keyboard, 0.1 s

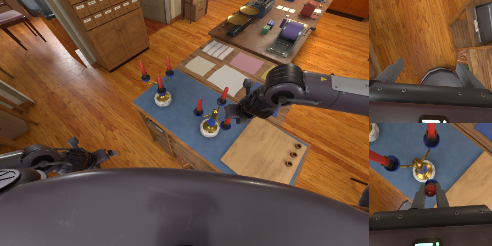R 204 486 308, -3 91 41, 100 0 6, 19. L -377 612 145, -16 95 26, 86 1 51, 110. Base. Camera 1535, 0 88 48, 100 0 0

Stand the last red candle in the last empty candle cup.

R> f2 x4
